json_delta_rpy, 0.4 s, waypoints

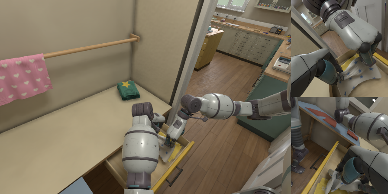R 363 -86 850, 0 0 -100, 5 100 0, 0, tips 18 44 153, 30 61 154, 9 62 155. L 482 -89 846, 0 0 -100, 5 100 0, 0, tips 23 -47 154, 30 -66 155, 6 -60 154. Base. Camera 226 414 1526, 46 -64 -61, -75 -65 12

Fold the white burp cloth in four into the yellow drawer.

{"right": {"position": {"x": 0.8, "y": 14.2, "z": -18.0}, "rotation": {"roll": 0.0, "pitch": -0.1, "yaw": 0.0}, "thumb": {"thumb_x": 7.6, "thumb_y": 38.8, "thumb_z": -17.3}, "index": {"index_x": -2.1, "index_y": -24.8, "index_z": -13.1}, "middle": {"middle_x": -2.8, "middle_y": -12.5, "middle_z": -6.9}}, "left": {"position": {"x": 0.6, "y": 14.1, "z": -18.3}, "thumb": {"thumb_x": 3.0, "thumb_y": -40.8, "thumb_z": -19.1}, "index": {"index_x": -1.8, "index_y": 26.9, "index_z": -13.4}, "middle": {"middle_x": 0.6, "middle_y": 10.6, "middle_z": -6.0}}}
